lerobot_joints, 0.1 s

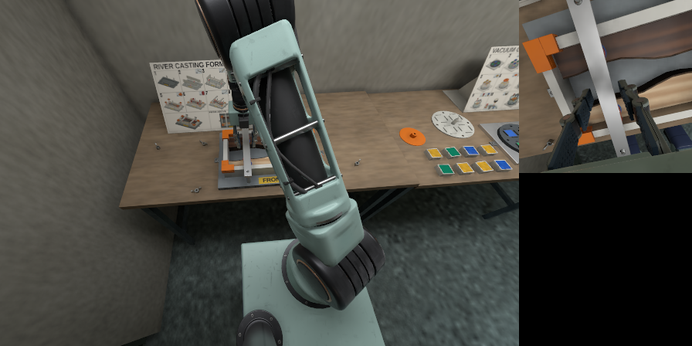R joints -32 40 -21 101 19 43 1, 516 138 947, 0 0 -100, 0 -100 0, 46. Torso joints 430. Base. Head -5 58. Camera -11 129 1552, 53 -5 -85, -9 -100 0
{"j1.pos": -31.6, "j2.pos": 39.7, "j3.pos": -20.8, "j4.pos": 100.9, "j5.pos": 19.4, "j6.pos": 42.9, "j7.pos": 1.0, "grip.pos": 34, "t1.pos": 430.5, "forward.pos": 0.0, "left.pos": 0.0, "turn_left.pos": 0.0, "pan.pos": -4.9, "tilt.pos": 57.9}

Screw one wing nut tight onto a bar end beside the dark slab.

{"j1.pos": -32.4, "j2.pos": 38.3, "j3.pos": -21.1, "j4.pos": 99.6, "j5.pos": 18.2, "j6.pos": 45.4, "j7.pos": 1.2, "grip.pos": 34, "t1.pos": 430.5, "forward.pos": 0.0, "left.pos": -0.1, "turn_left.pos": 0.0, "pan.pos": -4.9, "tilt.pos": 57.9}
